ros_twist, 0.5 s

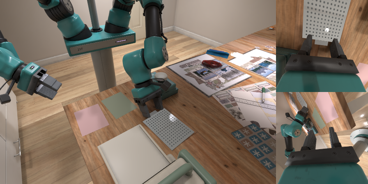R 673 -322 117, 39 68 -62, -31 -54 -78, 41. L 834 -10 20, 50 10 -86, 20 -98 1, 55. Camera 1196 -235 464, -70 32 -64, 43 90 -2

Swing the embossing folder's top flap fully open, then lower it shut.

right_twist: {linear: {x: 0.000, y: 0.000, z: 0.000}, angular: {x: 0.00, y: 0.00, z: 0.00}}
right_gripper: {position: 0.041}
left_twist: {linear: {x: -0.019, y: -0.004, z: 0.031}, angular: {x: 0.00, y: 0.00, z: 0.00}}
left_gripper: {position: 0.056}
